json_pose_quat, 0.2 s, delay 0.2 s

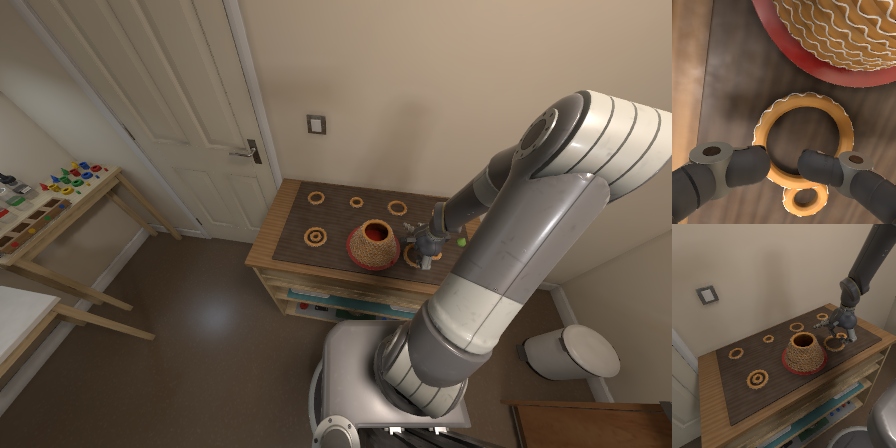R 459 -164 98, 14 1 -99, 99 1 14, 17, tips 0 -21 158, 30 125 157, 0 19 160, -30 124 157. Base. Camera 16 156 872, 61 0 -79, 0 -100 0
{"arm": {"position": [0.459, -0.164, 0.098], "rotation": [0.047, 0.700, 0.710, 0.053], "gripper": 0.017, "thumb": [0.000, -0.021, 0.158], "index": [0.030, 0.125, 0.157], "middle": [0.000, 0.019, 0.160], "ring": [-0.030, 0.124, 0.157]}, "base": [0.000, 0.000, 0.000]}

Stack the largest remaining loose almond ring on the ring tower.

{"arm": {"position": [0.449, -0.193, 0.063], "rotation": [0.046, 0.701, 0.710, 0.048], "gripper": 0.018, "thumb": [0.000, -0.022, 0.158], "index": [0.030, 0.124, 0.158], "middle": [0.000, 0.020, 0.160], "ring": [-0.030, 0.125, 0.157]}}
